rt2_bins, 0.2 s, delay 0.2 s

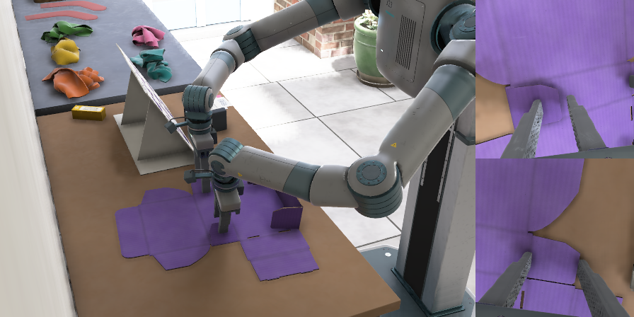R 633 -120 14, 0 4 -100, -2 -100 -4, 71. L 638 95 28, -1 -34 -94, -2 -94 34, 38. Base. Camera 937 1271 959, -24 -82 -52, -96 29 -1

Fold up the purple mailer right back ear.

0 128 127 139 153 129 128 116 128 128 128 128 128 128 176 128 128 128
